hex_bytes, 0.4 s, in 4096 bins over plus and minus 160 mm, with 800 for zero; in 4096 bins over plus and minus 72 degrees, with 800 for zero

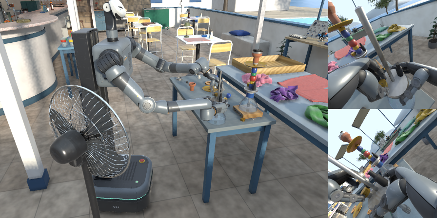R 346 646 1371, 1 9 100, 99 11 -2, 80, tips 17 -6 124, 28 98 124, 6 84 124, -16 87 121. L 340 604 1407, -1 97 -25, -100 -1 2, 19, tips 18 -28 123, 25 -62 124, 6 -64 124, -13 -41 60. Base. Camera 1492, -1 45 89, 100 1 0

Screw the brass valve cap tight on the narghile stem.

8008008008008008005177F37F17FF8008008008008008008008008007F77FA7FF79C8029A4CB77F48FB84980B7A681C80078A8277FF800819800800800
